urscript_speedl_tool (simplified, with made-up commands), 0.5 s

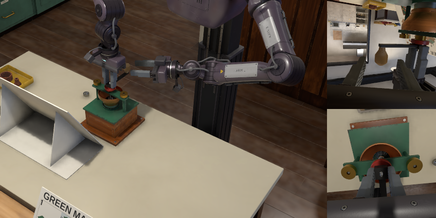R -158 1008 1370, 0 100 0, -81 0 58, 22. L -70 990 1438, -97 12 21, -21 0 -98, 53. Base. Camera 1200, 2 63 77, 100 -3 0

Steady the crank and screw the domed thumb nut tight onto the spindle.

right: speedl(in_tool([0.000, 0.002, 0.000, 0.00, 0.00, 0.00]), a=5)
right: rq_move(225)
left: speedl(in_tool([0.000, -0.002, 0.063, 0.00, 0.00, 0.00]), a=5)
left: rq_move(133)
set_base([0.000, 0.000, 0.000])
